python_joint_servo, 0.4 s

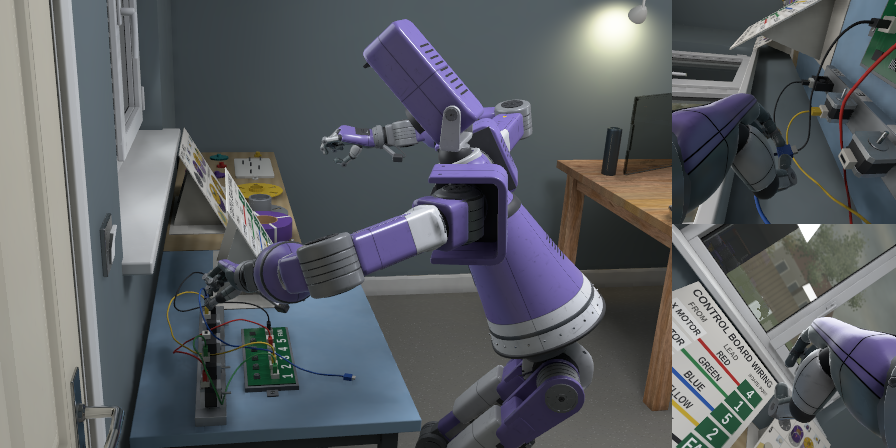R joints 90 115 -70 123 20 3 54, 467 -424 335, 71 -7 -70, 65 44 62, 14, tips 17 27 106, 17 67 108, 7 43 74, -10 40 66. L joints 113 58 -111 113 -8 -27 41, 599 164 148, 77 15 -62, -33 92 -19, 5, tips 18 -33 107, 18 -59 108, 6 -45 62, -10 -43 55. Torso joints 402. Base. Camera 0 1576 843, 20 -92 -32, -97 -22 3
right.servo_j([1.566, 2.013, -1.215, 2.149, 0.352, 0.050, 0.950])
right.gripper.move(0.014)
right.move_thumb(0.017, 0.027, 0.106)
right.move_index(0.017, 0.067, 0.108)
right.move_middle(0.007, 0.043, 0.074)
right.move_ring(-0.010, 0.040, 0.066)
left.servo_j([1.978, 1.017, -1.945, 1.964, -0.144, -0.473, 0.716])
left.gripper.move(0.005)
left.move_thumb(0.018, -0.033, 0.107)
left.move_index(0.018, -0.059, 0.108)
left.move_middle(0.006, -0.045, 0.062)
left.move_ring(-0.010, -0.043, 0.055)
torso.move(0.402)
base.move(0.000, 0.000, 0.000)

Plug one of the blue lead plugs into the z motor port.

right.servo_j([1.567, 2.012, -1.215, 2.148, 0.352, 0.051, 0.950])
right.move_thumb(0.017, 0.026, 0.107)
right.move_index(0.017, 0.068, 0.107)
right.move_ring(-0.010, 0.041, 0.066)
left.servo_j([1.847, 0.974, -1.912, 1.853, -0.232, -0.445, 0.723])
left.gripper.move(0.000)
left.move_thumb(0.018, -0.041, 0.103)
left.move_index(0.020, -0.049, 0.102)
left.move_middle(0.006, -0.045, 0.063)
